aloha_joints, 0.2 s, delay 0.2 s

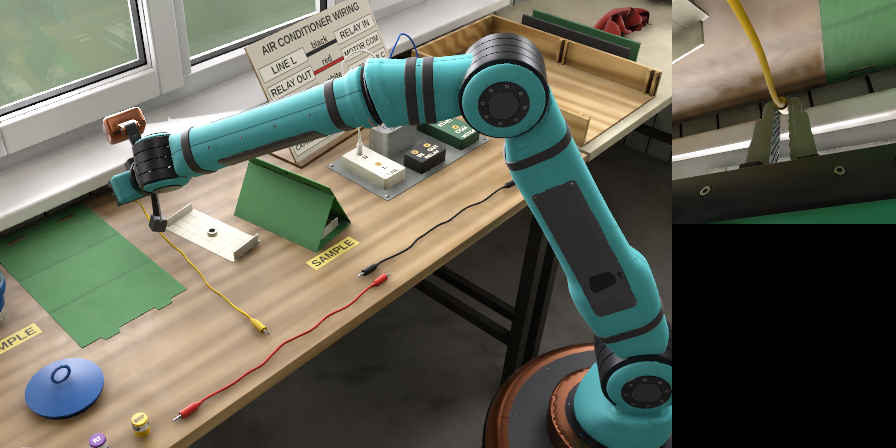R joints -27 26 87 -52 41 77, 950 332 64, 70 -22 -68, 30 95 0, 10. Base. Camera -52 1072 885, 47 -65 -60, -81 -58 0
[-0.479, 0.451, 1.526, -0.901, 0.721, 1.350, 0.09, 0.000, 0.000, 0.000]

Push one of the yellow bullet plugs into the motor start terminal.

[-0.516, 0.372, 1.390, -0.679, 1.095, 1.286, 0.00, 0.000, 0.000, 0.000]
